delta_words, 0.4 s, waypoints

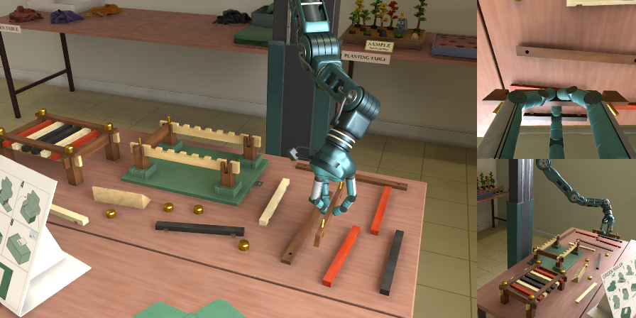R 201 613 911, 0 100 0, 79 0 61, 9, tips 0 -11 149, 9 5 149, -15 8 152. Base. Camera 1466, 0 47 88, 100 0 0

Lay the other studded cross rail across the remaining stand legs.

R up 25 close 9t500504498i493496496m513493494 B500500500
